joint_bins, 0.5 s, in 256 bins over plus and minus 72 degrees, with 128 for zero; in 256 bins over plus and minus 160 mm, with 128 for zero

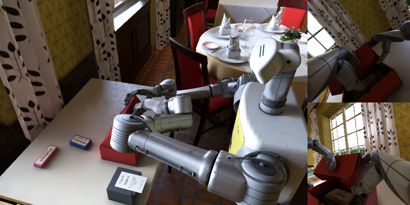R joints 2 58 -17 97 -26 28 121, 585 -322 156, 28 82 -50, 84 5 55, 74, tips 12 11 134, 25 101 135, 6 101 135, -11 100 131. L joints 94 5 -98 110 26 -97 122, 510 -241 178, 41 -8 -91, -89 19 -42, 55, tips 13 -15 134, 25 -86 136, 7 -87 135, -11 -88 131. Torso joints 712. Camera 242 650 953, 20 -78 -60, -97 -24 -1

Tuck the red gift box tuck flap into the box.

159 148 99 104 127 171 142 245 126 112 128 128 138 127 128 139 128 128 138 128 126 127 125 129 124 126 131 137 128 128 128 128 128 128 128 128 128 128 128 128 128
